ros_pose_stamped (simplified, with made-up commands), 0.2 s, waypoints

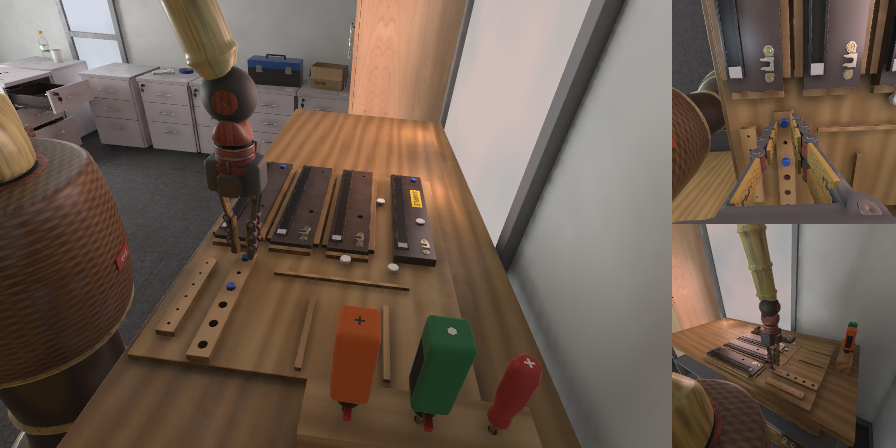R 442 -44 62, 0 0 -100, 96 -28 0, 22. Base. Camera 494 -615 487, 18 81 -55, 98 -17 6
pose: {position: {x: 0.4420, y: -0.0444, z: 0.0615}, orientation: {x: -0.799, y: -0.601, z: 0.001, w: 0.001}}
gripper: {position: 0.0216}
base: {forward: 0.0000, left: 0.0000, turn_left: 0.000}

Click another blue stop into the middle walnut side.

pose: {position: {x: 0.4419, y: -0.0449, z: 0.0551}, orientation: {x: -0.799, y: -0.601, z: 0.001, w: 0.001}}
